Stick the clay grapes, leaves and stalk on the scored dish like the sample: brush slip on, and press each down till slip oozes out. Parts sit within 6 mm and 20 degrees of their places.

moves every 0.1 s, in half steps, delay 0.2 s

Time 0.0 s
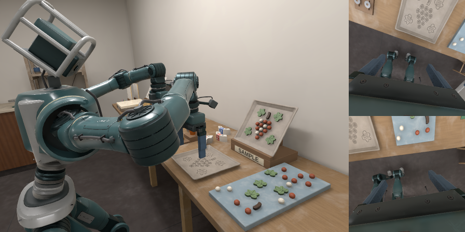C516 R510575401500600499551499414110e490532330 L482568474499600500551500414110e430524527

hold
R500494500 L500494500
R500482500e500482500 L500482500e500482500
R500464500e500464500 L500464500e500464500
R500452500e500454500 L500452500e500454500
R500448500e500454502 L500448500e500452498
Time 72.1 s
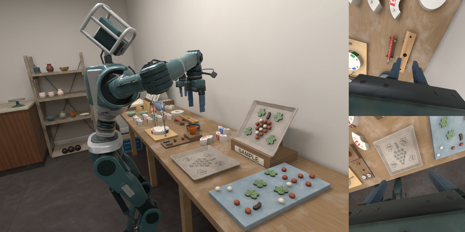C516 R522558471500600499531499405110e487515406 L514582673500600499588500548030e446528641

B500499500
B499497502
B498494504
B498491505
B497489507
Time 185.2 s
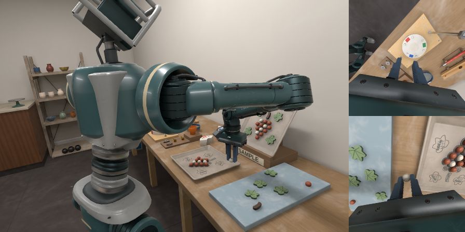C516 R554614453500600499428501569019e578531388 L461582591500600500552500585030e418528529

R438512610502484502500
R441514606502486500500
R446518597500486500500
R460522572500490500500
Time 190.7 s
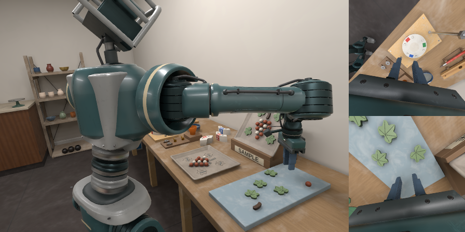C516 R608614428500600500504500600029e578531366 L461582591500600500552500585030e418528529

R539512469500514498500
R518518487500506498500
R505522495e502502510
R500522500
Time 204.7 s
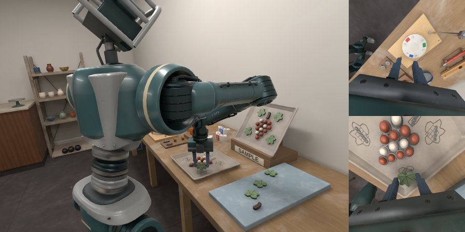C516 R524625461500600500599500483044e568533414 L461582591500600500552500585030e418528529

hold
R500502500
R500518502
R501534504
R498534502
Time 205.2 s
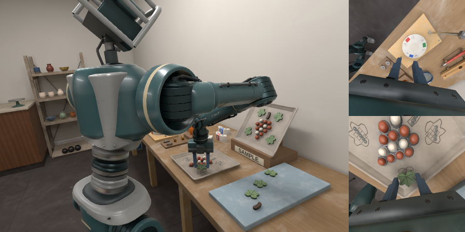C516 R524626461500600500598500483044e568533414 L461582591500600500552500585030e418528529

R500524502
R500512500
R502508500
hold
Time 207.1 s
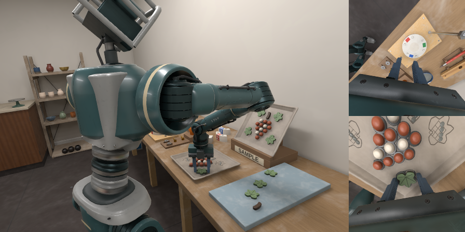C516 R524632462500600500598500482050e567538415 L461582591500600500552500585030e418528529

R501456496500500500507
R518448476500506500500
R538444451500516500500
R558454425500524500500
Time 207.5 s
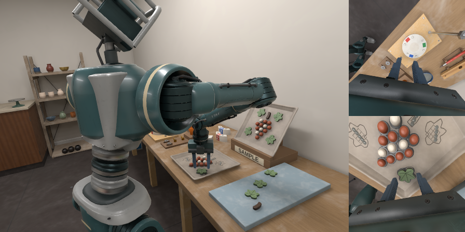C516 R524625462500600500598500482054e568533414 L461582591500600500552500585030e418528529

R569468409500528500500e538466384
R576482401500532500500e530474371
R578490399498532500500
R578498399498532500500e506508351
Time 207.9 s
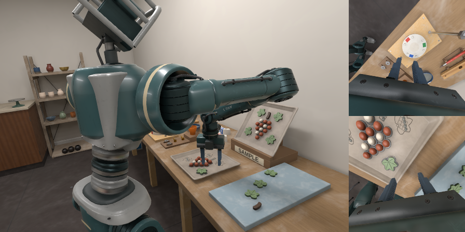C516 R535615447500600500594500467057e576526394 L461582591500600500552500585030e418528529

R576502399500532500500e489518348
R572508402500532500500e475516360
R568512411498528500500e466520378 Le500502498
R551514434498520498500
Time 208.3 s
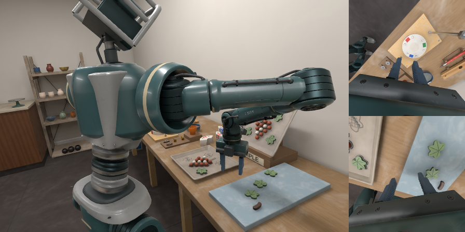C516 R552614425500600501584501445057e578526363 L461582591500600500552500585030e418528529

R533518458500514498500
R517520483
R505522495
R500522500
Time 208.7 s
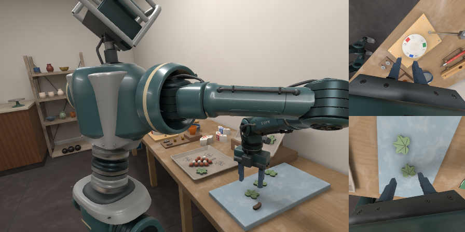C516 R563617410500600500573500432057e572529344 L461582591500600500552500585030e418528529

R500518500
R500510500
hold
hold
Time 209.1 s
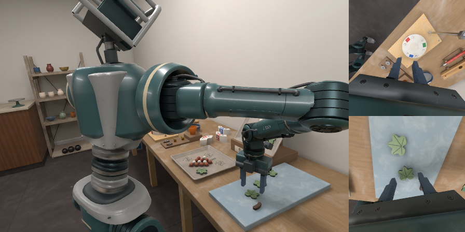C516 R563621410500600500573500432057e572530345 L461582591500600500552500585030e418528529

hold
R501516504
R501532508500500500495
R501530506
R500518502
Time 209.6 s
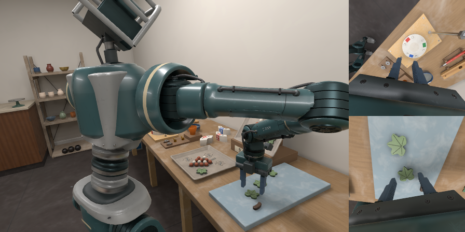C516 R563623410500600500573500432057e573530346 L461582591500600500552500585030e418528529

R500508500
R500504500
hold
hold
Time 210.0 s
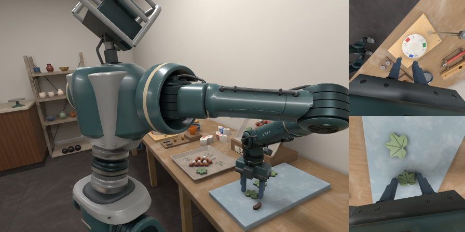C516 R563627411500600500573500432052e574532348 L461582591500600500552500585030e418528529

R500500500500500500490
hold
hold
hold
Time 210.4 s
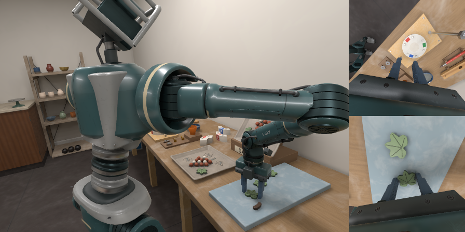C516 R564628411500600500573500432045e574532349 L461582591500600500552500585030e418528529

hold
R500500500500500500497
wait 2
R500486500
R500472500
R500460500
R497458507
R490460538498496500500
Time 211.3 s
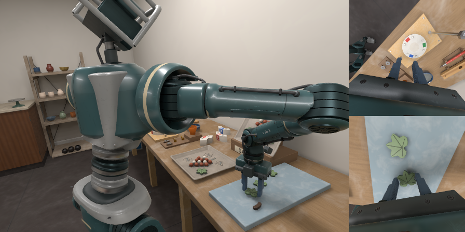C516 R564625411500600500573500432045e573531347 L461582591500600500552500585030e418528529

R479466575498492500500e527488572
R472476604500490500500e532488610
R466484618500490500500
R463490624500488500500
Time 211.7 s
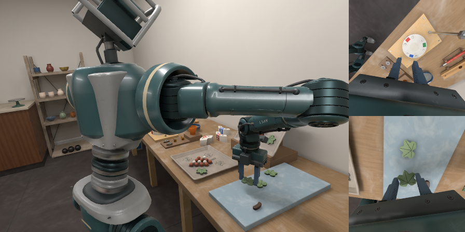C516 R561616419500600500575500434045e575529353 L461581591500600500552500585030e418528529

R463494622500488500500
R465496624500488500500
R463500624502488500500
R463502624502488500500e469508615
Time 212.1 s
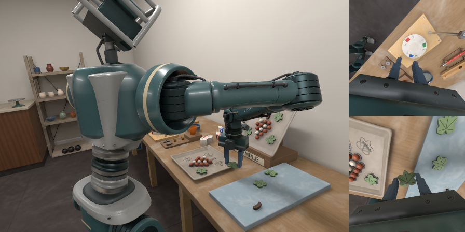C516 R554614445500600499580499440045e579529381 L461582591500600500552500585030e418528529

R465502624502488500500e459510613
R465506624502486500500e447516613
R465510622500488500500
R466516618502488500500
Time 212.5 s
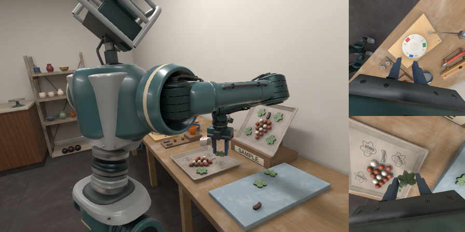C516 R546614472500600499585500448045e572531407 L461582591500600500552500585030e418529529

R468522609502488500500
R479524579502492500500
R488526547502496500500
R498526521
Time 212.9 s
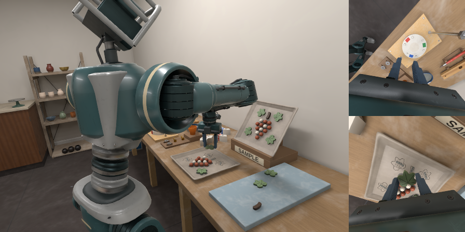C516 R539617497500600499590500455045e557537429 L461582591500600500552500585030e418528529

R501524506
R504522499
R502518500
R500512500
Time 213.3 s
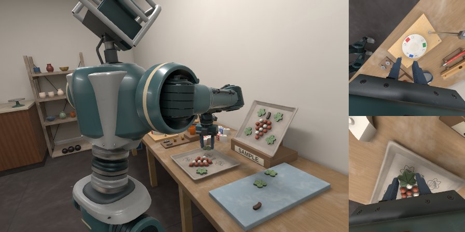C516 R537623503500600500590500457045e550542434 L461582591500600500552500585030e418528529

R500504500
hold
hold
R502518498
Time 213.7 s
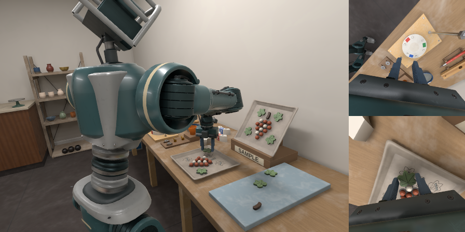C516 R537625503500600500590500457045e549543434 L461582591500600500552500585030e418528529

R502536498500498500500
R500538498
R500524500
R500512500
hold
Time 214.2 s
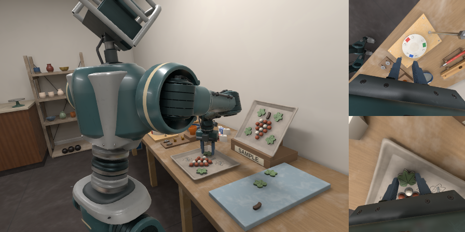C516 R537631503500600500591500458045e548547435 L461582591500600500552500585030e418528529

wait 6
R500504500
hold
R500502500500500500506
hold
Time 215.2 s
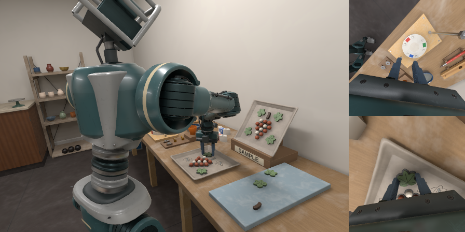C516 R538632503500600500591500458045e547547435 L461582591500600500552500585030e418528529

R500500498
R500490498
R500476500
R500464500
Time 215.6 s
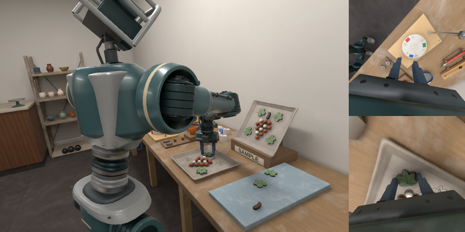C516 R537632503500600500591500458051e547547435 L461582591500600500552500585030e418528529

R501456494500502500477
R508452466500506500500
R517450432498508500500
R525460400498512500500
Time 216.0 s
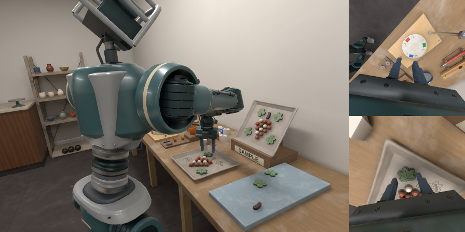C516 R537625502500600500590500457046e550543433 L461582591500600500552500585030e418528529

R528472381500516500500
R530482371500516500500
R530488371498516502500
R532492369498518502500e549476384
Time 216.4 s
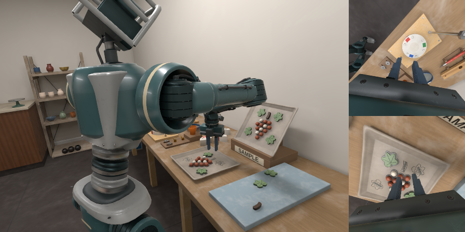C516 R542616483501600500586500450028e566534417 L461582591500600500552500585030e418528529

R530496371498518500500e536480384
R530498371498516500500e526486380
R530498369498516500500
R530500371498516500500
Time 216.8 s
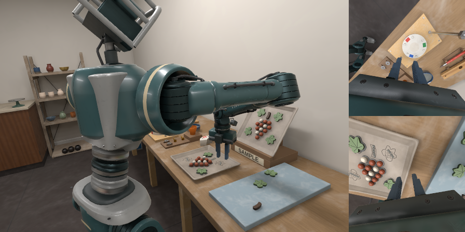C516 R548614456500600501580500439028e577529393 L461582591500600500552500585030e418529529

R530502373498518500500
R530504371498518500500
R529506373498516500500
R529508377500516500500
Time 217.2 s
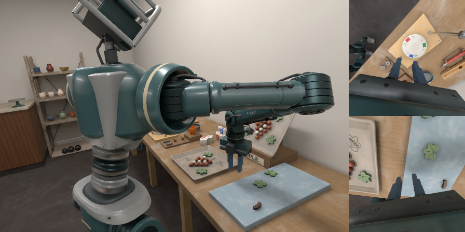C516 R555614428500600500571500430028e578528363 L461582591500600500552500585030e418528529

R527512386500514500500
R521514413498510500500
R515514445498508500500
R508518474
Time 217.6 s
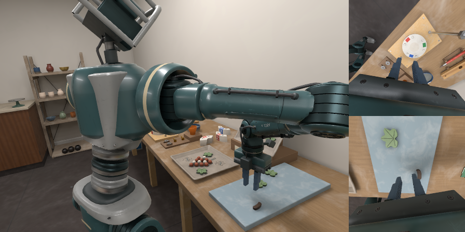C516 R561615401500600501563501422028e566529333 L461582591500600500552500585030e418528529

R503522491
R500522500
R500518502
R500510500
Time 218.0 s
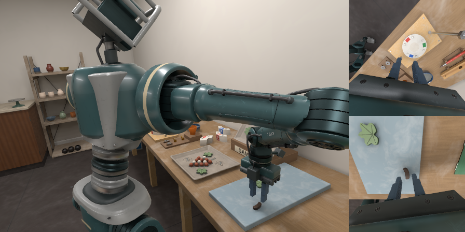C516 R562619394499600500560500420028e562530327 L461582591500600500552500585030e418528529

hold
hold
R500516502500502500500
R500532502500506500494
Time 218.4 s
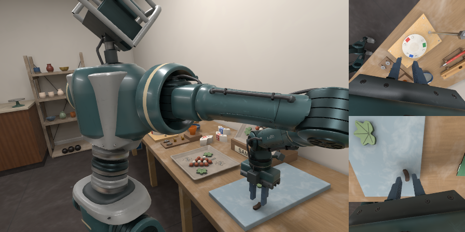C516 R562622394500600500560500420028e563530329 L461582591500600500552500585030e418528529

R500530500
R500518500
R500508500
R500504500
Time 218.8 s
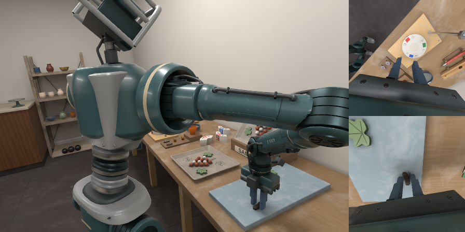C516 R562627394499600500558500418022e565531332 L461582591500600500552500585030e418528529

hold
hold
R500500500500500500491
hold
hold
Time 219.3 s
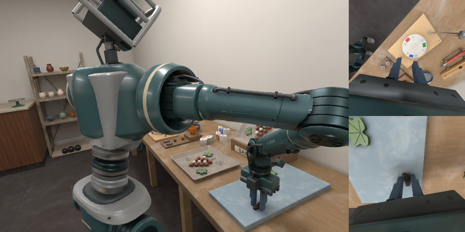C516 R562628394500600500558500418022e565531332 L461582591500600500552500585030e418528529

hold
hold
R500500500500500500496
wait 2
R500486500
R500472500
R500460500
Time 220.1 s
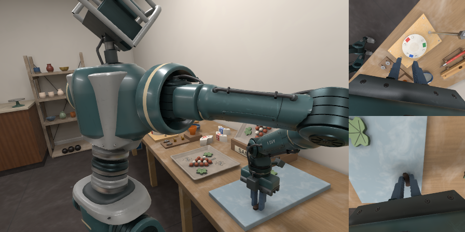C516 R562628394499600500558500418016e565531332 L461582591500600500552500585030e418528529

R497458507
R493460540
R483466578
R476476608500502500500
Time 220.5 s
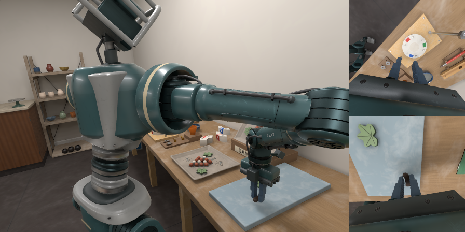C516 R562619395500600500558500418016e563530329 L461582591500600500552500585030e418528529

R473486623500504500500
R470492629
R470494629500502500500
R470496629
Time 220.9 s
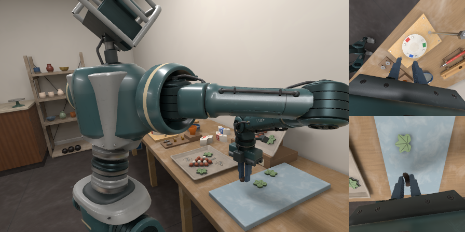C516 R557615419500600499556500417016e574530349 L461582591500600500552500585030e418528529

R470498629502502500500
R470502629502502500500e491508634
R471504627502502500500e480508627
R472506629502502500500e469510623
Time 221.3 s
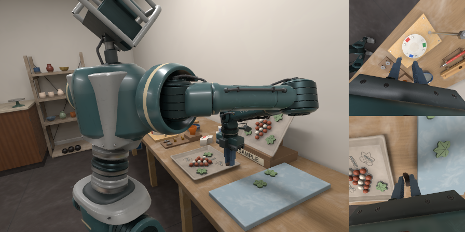C516 R551614447500600499555500416016e578532379 L461582591500600500552500585030e418528529

R471510627500504500500e458518617
R473514625
R475520614502502500500
R482526582
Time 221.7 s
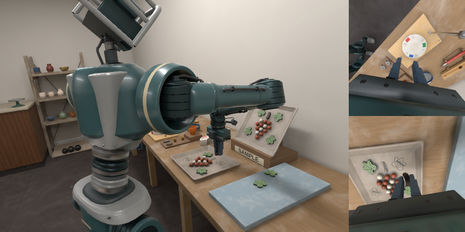C516 R545616474500600499553499415016e572535406 L461582591500600500552500585030e418528529

R490528548
R498526523
R501524506
R502522500
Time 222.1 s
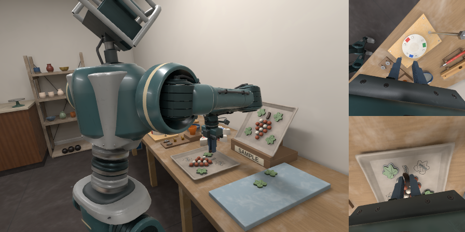C516 R541621490500600499552500415016e562540422 L461582591500600500552500585030e418528529

R502518498
R500510500
R500504500
hold
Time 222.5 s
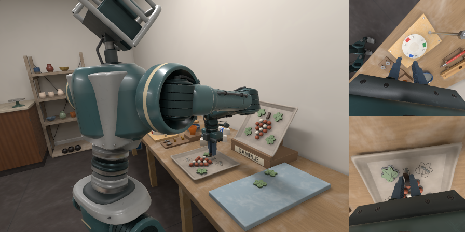C516 R541625490500600500552500415016e560543423 L461582591500600500552500585030e418528529

hold
R502518500
R502536500
R500536500
R500524500
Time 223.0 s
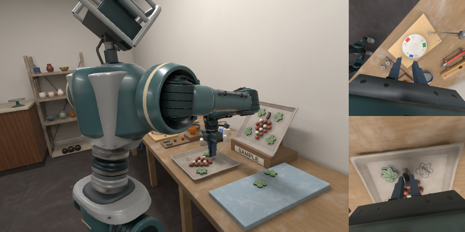C516 R542627490500600500553500415016e560544423 L461582591500600500552500585030e418528529

R500512500
hold
hold
hold
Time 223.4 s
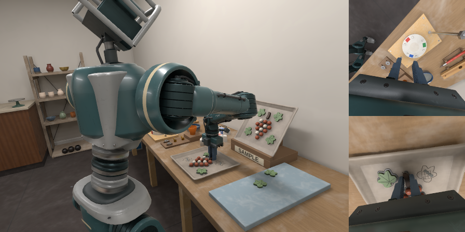C516 R542632490500600500553500415016e558547424 L461581591500600500552500585030e418528529

R500508500
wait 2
R500506500
R500504498
R500502500
R500502500500500500510
R500502500500500500506
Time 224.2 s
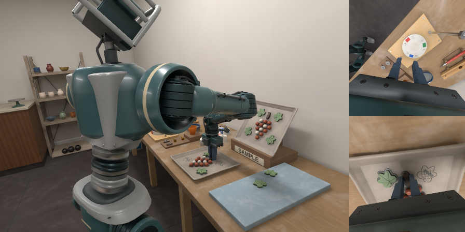C516 R542632490500600500553500415016e558547424 L461582591500600500552500585030e418528529

hold
hold
R500498498
R500490498
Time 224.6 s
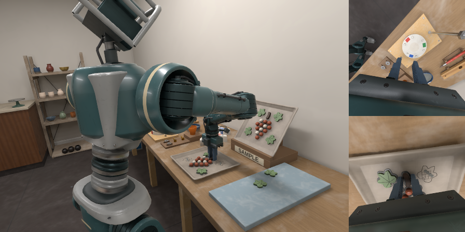C516 R542632490500600500553500415022e558547424 L461582591500600500552500585030e418528529

R500478500
R500466502
R504456497500500500536
R519448482500498500500
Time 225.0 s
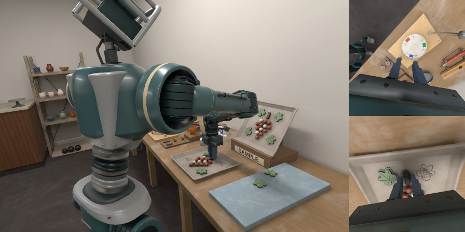C516 R542629490500600500553500415022e559546424 L461582591500600500552500585030e418528529

R540446464500496500500
R563456444500492500500
R579470431500492500500
R588480426500492500500
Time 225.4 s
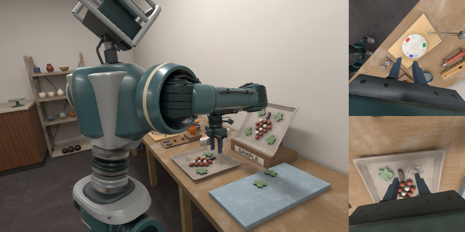C516 R547618485500600500554500416047e565539418 L461582591500600500552500585030e418528529

R588488424498490500500
R588494424498490500500
R588496424500492500500
R588500424500492500500e517488424
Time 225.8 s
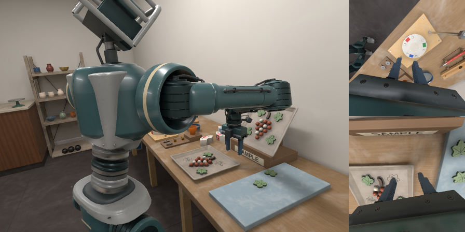C516 R566614469500600500560500420058e574535401 L461582591500600500552500585030e418528529

R588504424500490500500e512488429
R583508429500492500500
R574512436500492500500
R555514454
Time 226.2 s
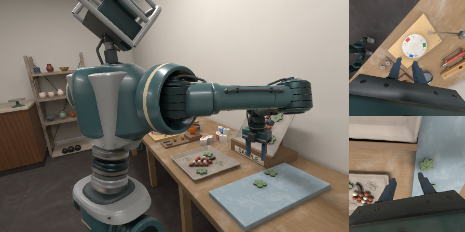C516 R585614452500600500565500424058e578533384 L461582591500600500552500585030e418528529

R533516470
R516518487498498498500
R506520497
R500522502500500500500
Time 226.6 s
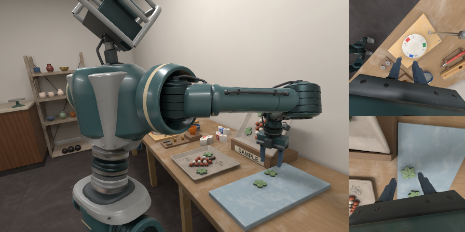C516 R595617443500600500568500426058e578534376 L461582591500600500552500585030e418528529

R500520500
hold
R500502500
hold
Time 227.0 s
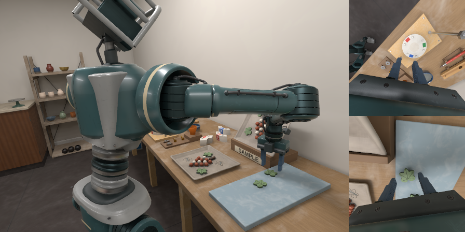C516 R595622443500600500568500427058e578536377 L461582591500600500552500585030e418528529

hold
R498518498
R497532496500500500495
R497530496
R500518500
R500510500
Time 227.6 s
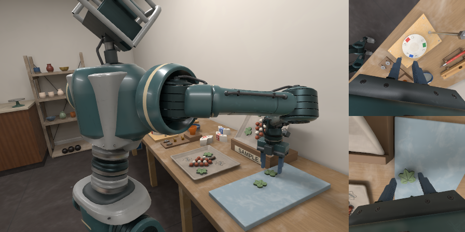C516 R595625442500600500568500427055e578537377 L461582591500600500552500585030e418528529

hold
hold
R500500500500500500490
hold
